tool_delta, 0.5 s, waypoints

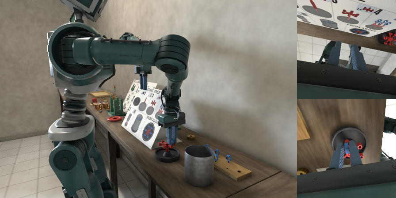R 93 338 793, 0 100 0, -86 0 -51, 15. L -30 138 1053, 1 100 0, 47 -1 -88, 25. Base. Camera 425, 0 19 98, 100 2 0

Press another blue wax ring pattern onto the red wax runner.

R517485435500500500505 L500500500 B500500500
